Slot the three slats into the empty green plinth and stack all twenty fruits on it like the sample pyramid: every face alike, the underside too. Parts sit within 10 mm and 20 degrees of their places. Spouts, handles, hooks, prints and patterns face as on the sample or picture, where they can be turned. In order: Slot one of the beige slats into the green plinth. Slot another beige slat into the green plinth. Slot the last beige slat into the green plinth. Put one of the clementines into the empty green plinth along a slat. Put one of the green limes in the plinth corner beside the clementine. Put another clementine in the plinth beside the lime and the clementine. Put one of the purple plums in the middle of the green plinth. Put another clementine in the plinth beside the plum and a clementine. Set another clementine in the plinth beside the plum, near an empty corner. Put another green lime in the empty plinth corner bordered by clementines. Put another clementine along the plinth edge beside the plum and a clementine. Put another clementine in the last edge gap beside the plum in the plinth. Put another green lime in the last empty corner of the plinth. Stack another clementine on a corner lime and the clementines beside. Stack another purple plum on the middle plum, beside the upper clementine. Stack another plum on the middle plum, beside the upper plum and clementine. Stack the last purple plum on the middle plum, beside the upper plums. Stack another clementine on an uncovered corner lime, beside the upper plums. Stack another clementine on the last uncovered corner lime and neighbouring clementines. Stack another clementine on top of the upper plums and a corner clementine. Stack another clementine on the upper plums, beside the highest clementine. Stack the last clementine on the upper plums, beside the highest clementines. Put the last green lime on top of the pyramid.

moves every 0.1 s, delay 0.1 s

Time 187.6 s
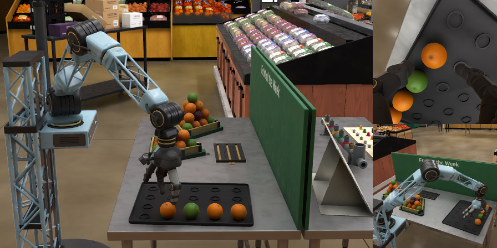C516 R480685672500600500456500590067t500454676i530624657m500544679r470623658e406558740

hold
R500500500
hold
hold
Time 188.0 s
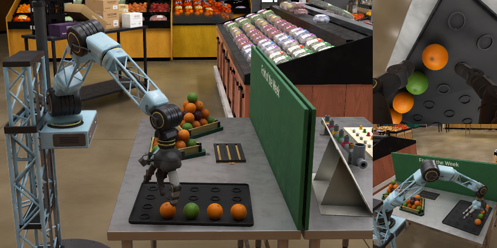C516 R480686672500600500456500590067t500454676i530624657m500544679r470623658e406558740

R500513500t500504500m500496500
R500526501t500505500m500495500
R500532501t500505500m500494500
R500525500t500505500m500494500
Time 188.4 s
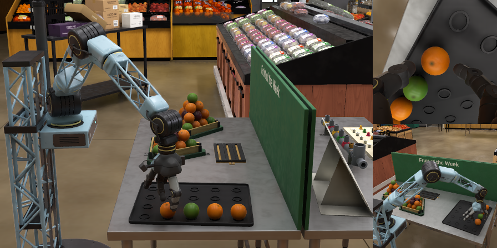C516 R480694672500600500456500590060t500457676i530624657m500540679r470623658e408562738

R499515500500501500500t500506500m500494500
R499509500m500494500
R500503500500500500500t500506500m500499500
Rt500502499m500495499r500501499
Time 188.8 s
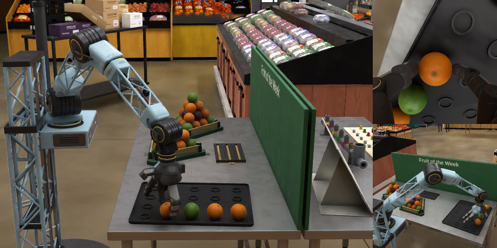C516 R480698672500600500456500590053t500461676i530624657m500537679r470623658e408564736

Rt500505499i500495505m500490498r500498502
Ri500493506m500488497r500493506
Rt500506499i500493506r500490508
Ri500492506r500490508
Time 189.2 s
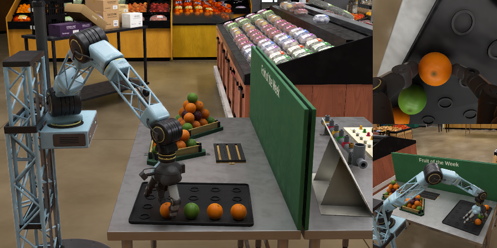C516 R480698672500600500456500590051t500462676i530618662m500536678r470618663e408564736

R500496500i500492506m500490498r500492506
R500490501i500492506r500495504
R500480505i500492505
R499473512i500492505r500498501
